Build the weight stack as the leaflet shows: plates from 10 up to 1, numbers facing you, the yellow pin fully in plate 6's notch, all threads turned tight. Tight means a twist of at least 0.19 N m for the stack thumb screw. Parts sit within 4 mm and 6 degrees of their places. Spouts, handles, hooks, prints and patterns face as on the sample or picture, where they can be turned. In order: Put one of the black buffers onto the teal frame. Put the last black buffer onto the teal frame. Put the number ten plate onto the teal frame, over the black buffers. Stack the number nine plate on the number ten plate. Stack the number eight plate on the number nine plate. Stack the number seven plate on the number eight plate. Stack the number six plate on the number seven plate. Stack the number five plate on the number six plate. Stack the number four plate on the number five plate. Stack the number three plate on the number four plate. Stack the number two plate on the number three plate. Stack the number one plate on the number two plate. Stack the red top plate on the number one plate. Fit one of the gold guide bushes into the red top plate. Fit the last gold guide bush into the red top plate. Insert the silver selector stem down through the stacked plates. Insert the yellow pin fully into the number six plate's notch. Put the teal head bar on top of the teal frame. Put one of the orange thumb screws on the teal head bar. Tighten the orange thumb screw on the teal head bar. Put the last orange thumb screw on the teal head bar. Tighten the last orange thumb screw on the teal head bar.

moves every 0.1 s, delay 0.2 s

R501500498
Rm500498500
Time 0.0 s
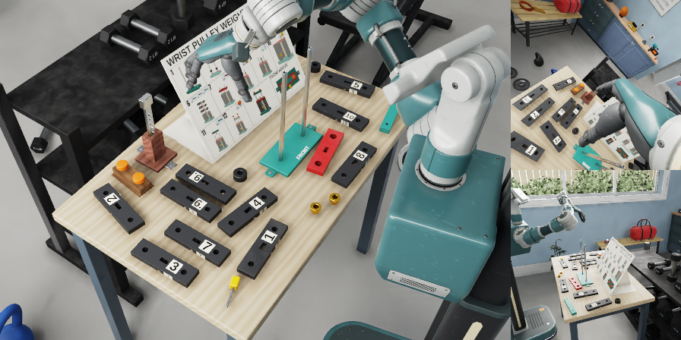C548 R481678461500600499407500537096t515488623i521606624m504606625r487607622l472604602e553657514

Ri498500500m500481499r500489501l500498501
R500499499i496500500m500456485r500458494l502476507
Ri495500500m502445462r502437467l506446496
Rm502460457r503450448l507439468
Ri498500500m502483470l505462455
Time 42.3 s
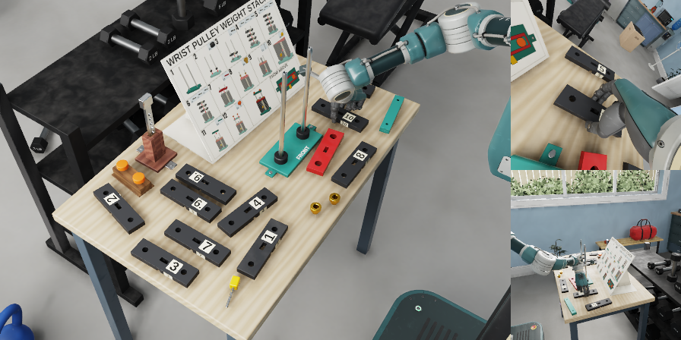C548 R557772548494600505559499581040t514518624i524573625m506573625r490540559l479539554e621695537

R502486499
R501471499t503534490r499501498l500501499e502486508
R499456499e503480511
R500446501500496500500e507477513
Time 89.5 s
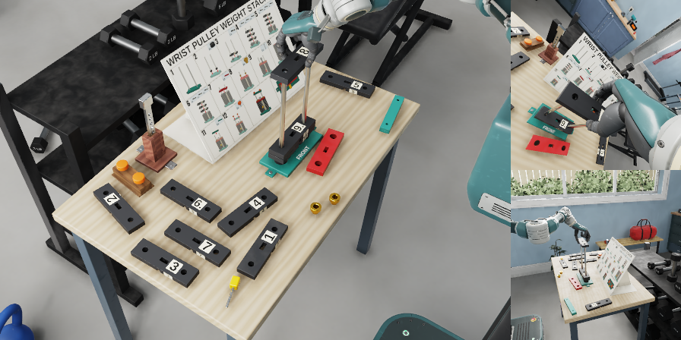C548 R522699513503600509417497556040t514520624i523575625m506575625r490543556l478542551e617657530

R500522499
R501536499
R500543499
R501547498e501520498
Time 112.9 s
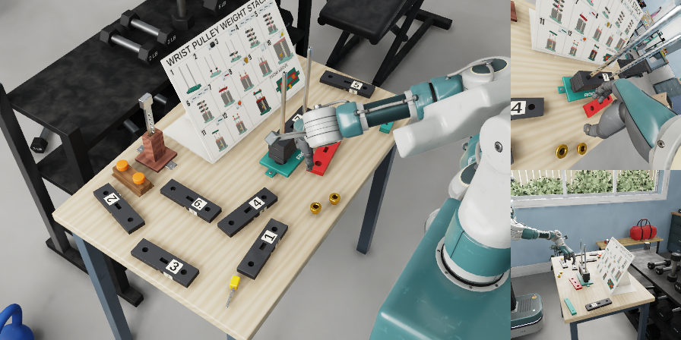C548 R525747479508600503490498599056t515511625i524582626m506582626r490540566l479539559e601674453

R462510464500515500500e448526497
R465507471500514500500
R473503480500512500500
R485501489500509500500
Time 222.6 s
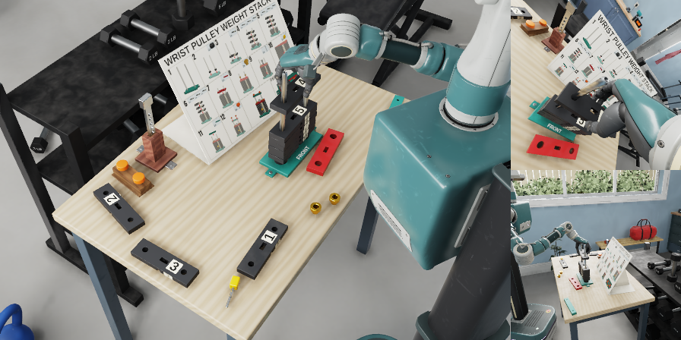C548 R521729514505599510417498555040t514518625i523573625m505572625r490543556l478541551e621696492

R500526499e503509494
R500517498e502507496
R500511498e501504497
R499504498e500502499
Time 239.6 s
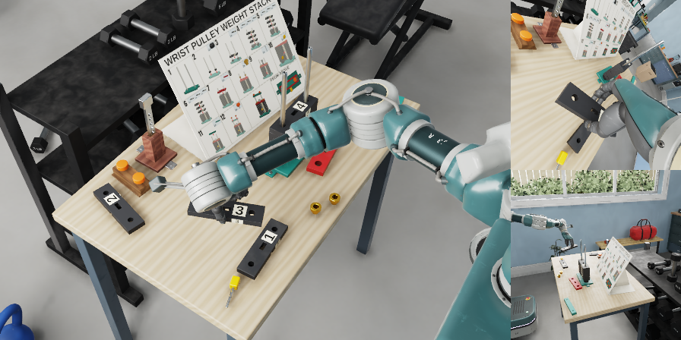C548 R482738437509600500517498599040t515519624i524573625m507573625r490542556l478542551e552670436

R524466531500484499500
R526462534500481499500e547475521
R525460534500480500500e548476517
R524459533501481500500e548478513
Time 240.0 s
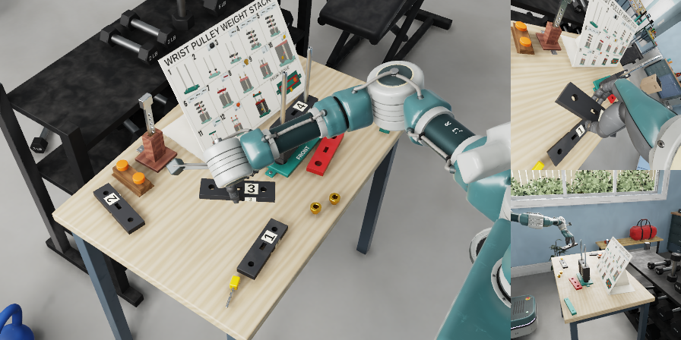C548 R491727449509600502497498600040t515519624i524573625m507573625r490542556l478542551e569662445

R523459533501481499500e548479510
R523459533500481499500
R523458534500481499500
R522460535500480500500
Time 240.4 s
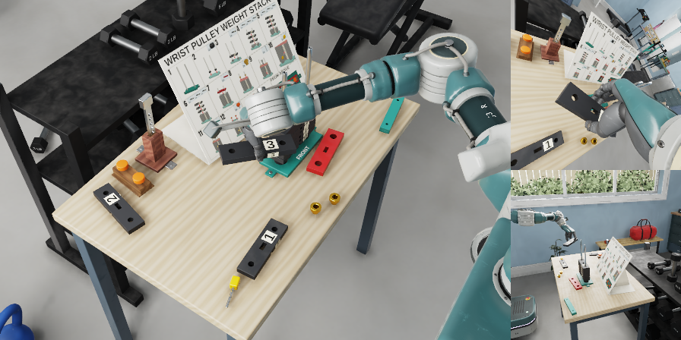C548 R500712464509599505469498595040t515519624i524573625m507573625r490542556l478542551e589653449

R521461537501480500500
R520465540501481500500
R520468543501482499500e523495497
R519474546501482499500e517496497
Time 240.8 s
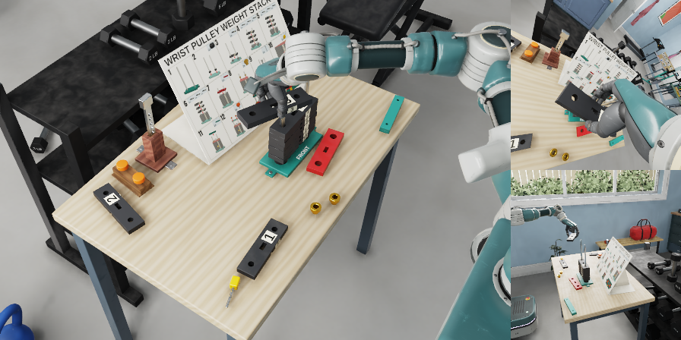C548 R510696480507599508443498582040t515519624i524573625m507573625r490542556l478542551e605650449

R518480548501483500500e509495498
R517488549501485500500
R516494548501488500500
R511504535501491500500
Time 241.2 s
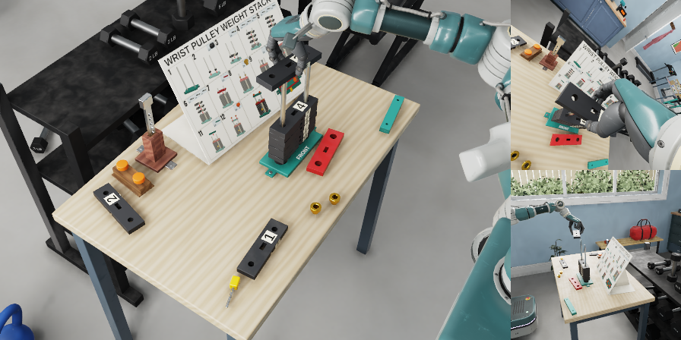C548 R517687500506599510425498566040t515519624i524573625m507573625r490542556l478542551e610648448

R507510520501494500500
R503507507
hold
Rt504534490
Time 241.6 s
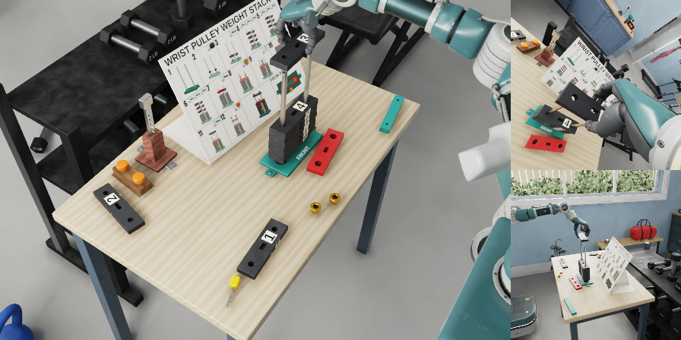C548 R521691515505599511418498557040t515519624i524573625m507574625r490542556l478542551e607650449

hold
hold
R500501497
R500504496
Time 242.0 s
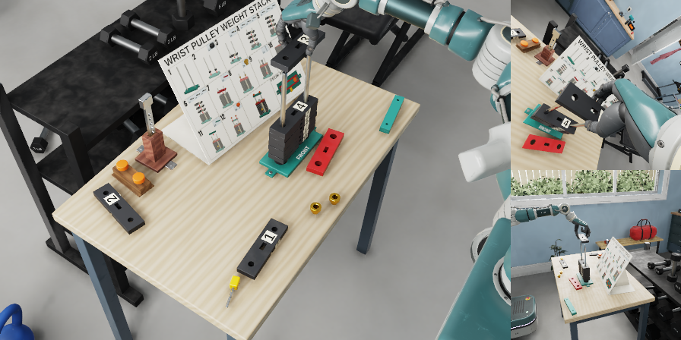C548 R521691515504599511418497557040t516518624i524573625m507573625r490542556l478542551e607650449

R500506495
R500505496501500500500
R500502497
R500499497
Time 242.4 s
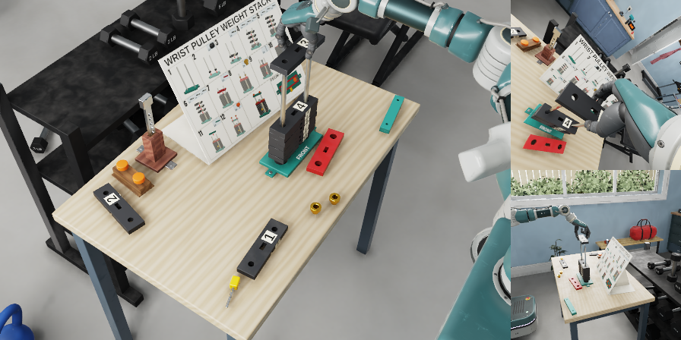C548 R521694514505599511418497557040t516518624i524573625m507573625r490542556l478542551e608651449

hold
hold
hold
hold
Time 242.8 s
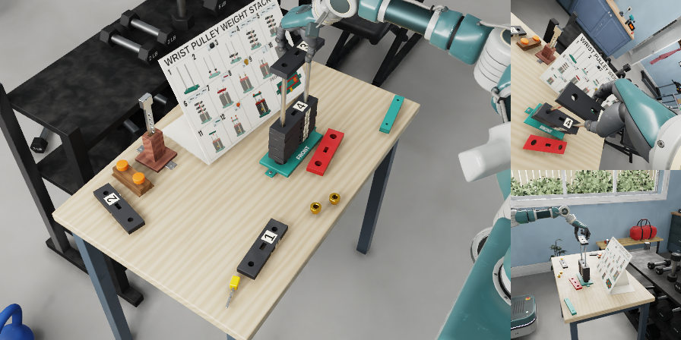C548 R521695514504599512418497557040t516518624i524573625m507573625r490542556l478542551e608651449

hold
R500495497
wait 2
Rt502534489
hold
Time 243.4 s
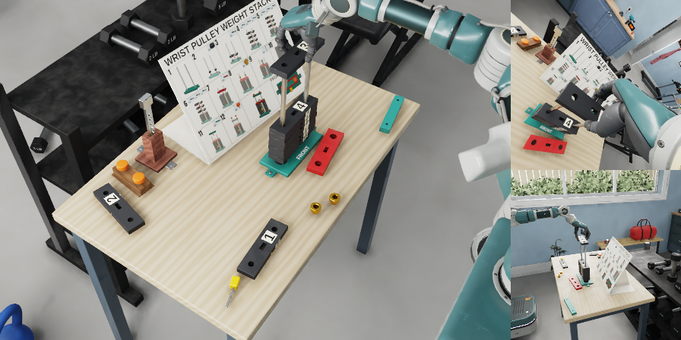C548 R521694514504599512418497557040t516518624i524573625m507573625r490542556l478542551e608651449

R500497498
R501500498500499499500
R501504499500498499500
R501507499
R501507498500499500500
R501503498
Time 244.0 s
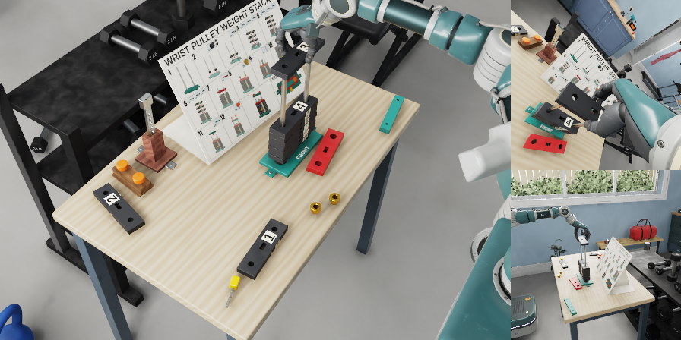C548 R521697514505599512417498555040t516518624i524573625m507573625r490542556l478542551e608652449

hold
hold
hold
R500509497
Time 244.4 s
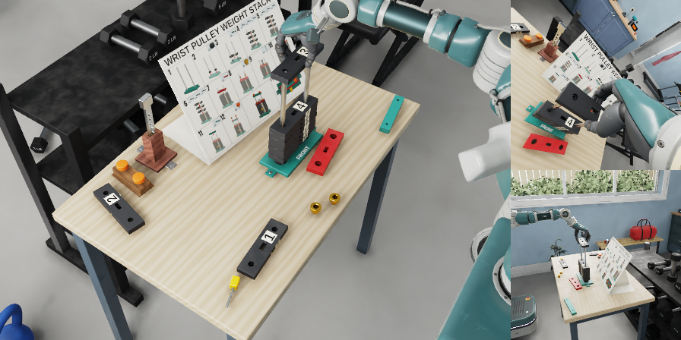C548 R521699514505599512416498555040t516518624i524573625m507573625r490542556l478542551e608653449

R500522498
R500537498t501534489
R500543498e494511501
R500548498e491513501
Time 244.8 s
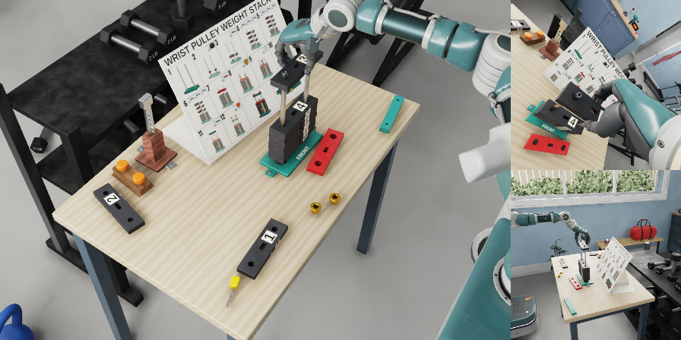C548 R521708514505599512416498555040t516518624i524573625m507573625r490542556l478542551e607655449

R500547498e491515500
R500542497e489515501
R500533498
R500521498
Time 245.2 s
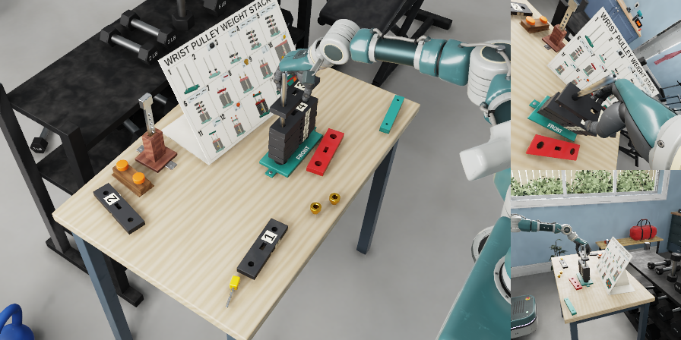C548 R521729514505599511416498555040t515518624i524573625m507573625r490542556l478542551e605661449

R501513497
R500505497
hold
hold
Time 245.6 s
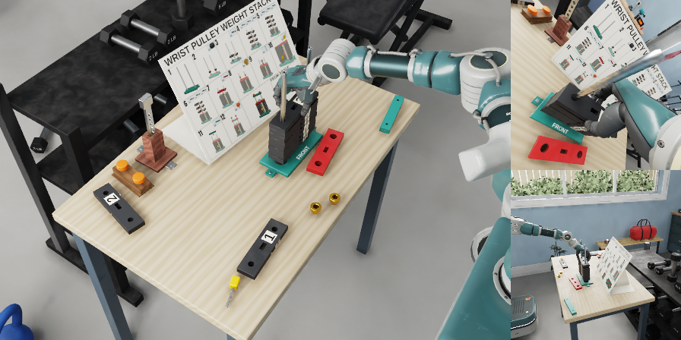C548 R521737514505599512416498555040t515518624i524573625m507573625r490542556l478542551e603664449

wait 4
R500496498
hold
hold
R500498498t500518496i499491498m499491497
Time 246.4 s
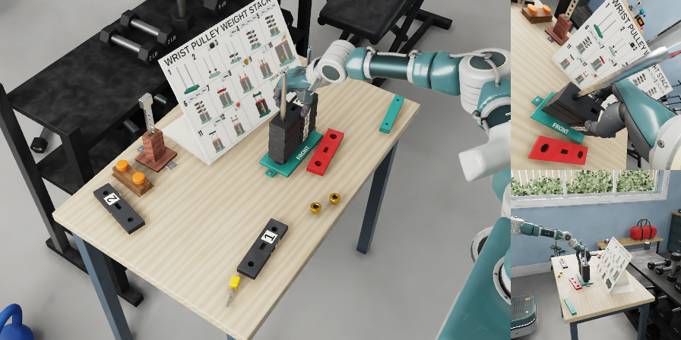C548 R521737514505599512417498555040t515518624i524573625m507573625r490542556l478542551e603664449

Rt499500500i500499500m500499500
Rt500499500i500501500m500501500
Rt500499500i500502500m500502500
Rt500500499i500503500m500503500
Rt500499500i500503500m500503500
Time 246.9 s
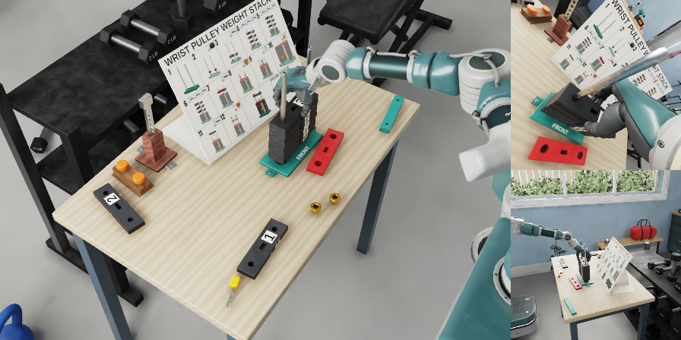C548 R520736514505599512417497555044t515515625i524574626m507574626r490542556l478542551e603664449

Rt500493500i500508500m500508500r500500503l500499503
Rt500494500i500506500m500506500r500499504
Rt500497500r501497504l501498506
Rt500501500r500499505
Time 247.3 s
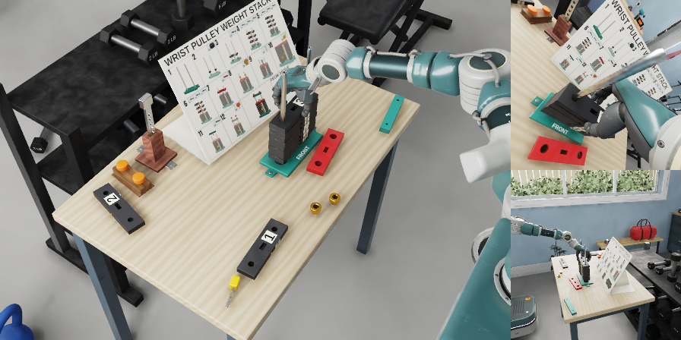C548 R521736514505599512416498555054t515511624i524580626m507580626r490542558l478541552e602664449

Rr500499505l500500503
Rr500501503l500500502
Rr500500502l500500502
Rr500500502
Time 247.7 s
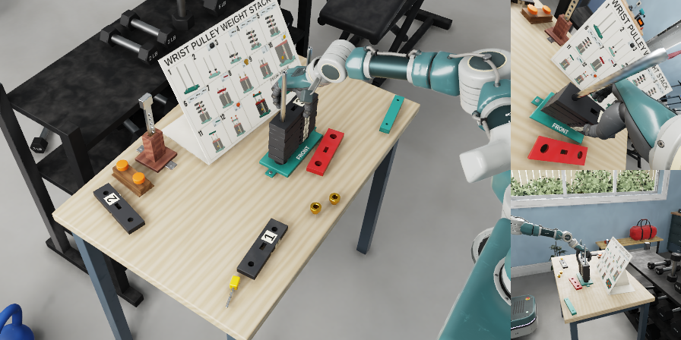C548 R521737514505599512416498555057t515511624i524582626m507582626r490540564l478540557e602664449

hold
hold
R502492497
R504481495
R514473489
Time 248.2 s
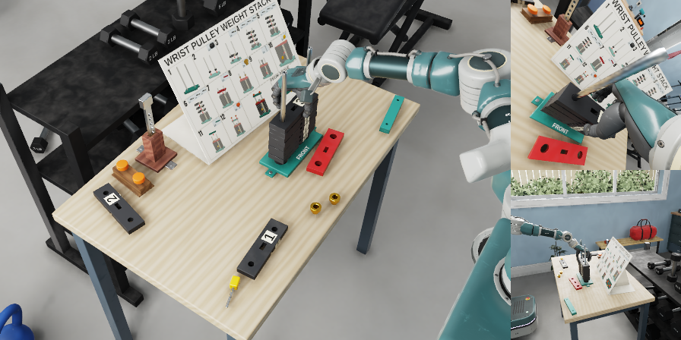C548 R521735514505599512416498555057t515511624i524582626m507582626r490540566l478539559e603664449

R528474480
R533470478500497500500
R527461482499491500500
R516452489499486500500
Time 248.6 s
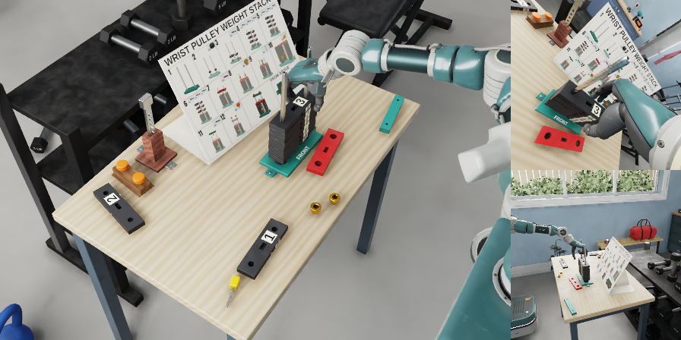C548 R530725508505599512416497554057t515511624i524582626m507582626r490540566l478539559e617659447

R508447494499483501500
R503448494499481501500
R501455490498480500500
R497466484498480500500e497493502
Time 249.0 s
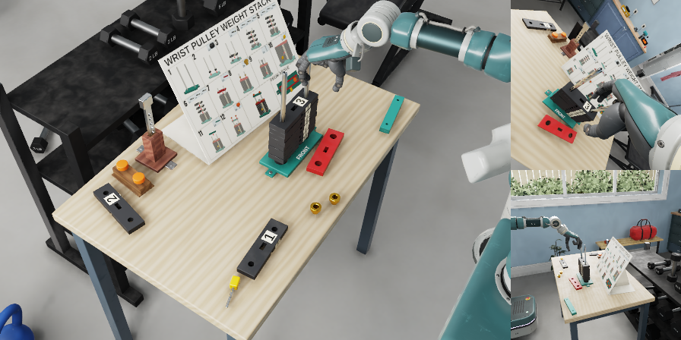C548 R535704505501599512406497533057t515511624i524582626m507582626r490540566l478539559e625655444

R492477477499481500500
R486494471499483500500
R481516465499486500500
R478532464499489500500
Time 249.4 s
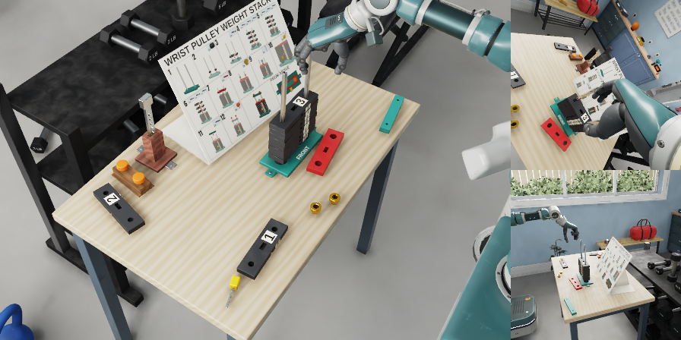C548 R532695496498599510400497506057t515511624i524582626m507582626r490540566l478539559e623653445

R478539466500492500500
R479541470500494500500
R479543472500496500500e488507504
R479544474499496500500e485508504
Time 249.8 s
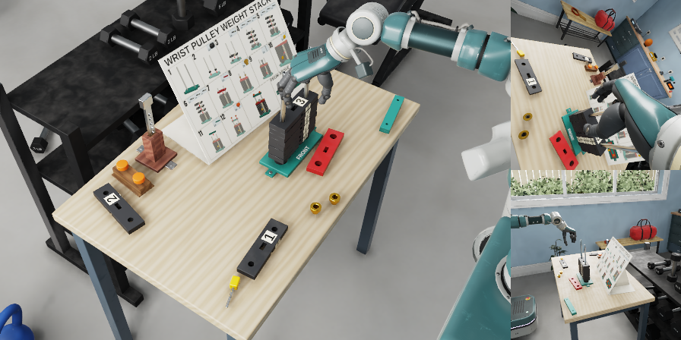C548 R522712482497600509400498492057t515511624i524582626m507582626r490540566l478539559e621656446

R478544476500496501500e480512505
R478546478500496501500e479515504
R477546480500495500500e474516504
R479542484500494500500e473517503
